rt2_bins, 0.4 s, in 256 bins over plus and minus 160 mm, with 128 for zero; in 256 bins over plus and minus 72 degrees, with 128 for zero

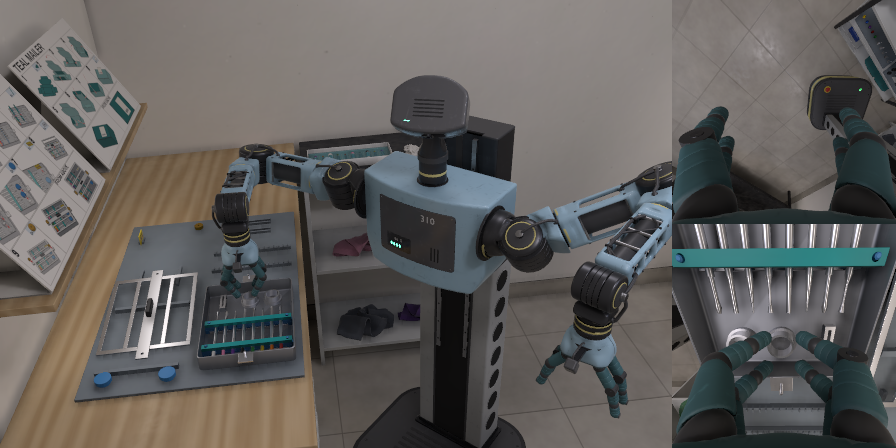R 349 -329 62, 0 0 -100, 70 -71 0, 24, tips 19 -20 131, 19 20 131, -19 20 131, -19 -20 131. L 251 440 111, 0 0 -100, 0 -100 0, 112, tips 19 66 131, 19 -66 131, -19 -66 131, -19 66 131. Base. Camera 1140 688 980, -64 -57 -51, -64 77 -6

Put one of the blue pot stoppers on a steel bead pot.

0 196 138 136 128 128 128 189 128 126 128 128 130 128 128 130 128 128 126 128 128 128 128 128 128 128 0 128 128 128 128 128 128 128 128 128 128 128 128 128 128 128
